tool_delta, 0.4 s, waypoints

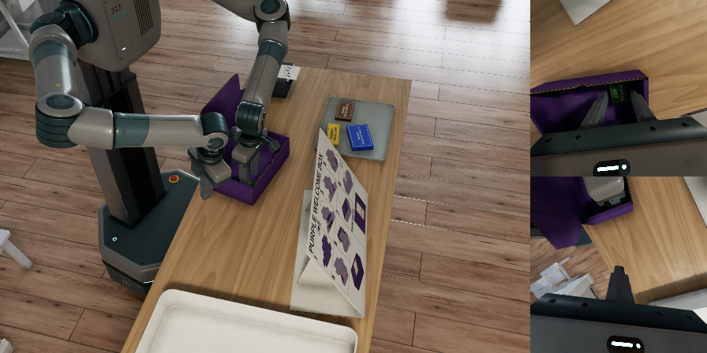R -210 1174 1029, -18 98 10, 59 19 -79, 0. L -103 1293 1193, -8 100 4, -47 0 -88, 51. Base. Camera 1345, -3 73 68, 100 4 0

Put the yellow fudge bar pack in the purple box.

R500499500500500500501 L505438421500500495499 B500500500
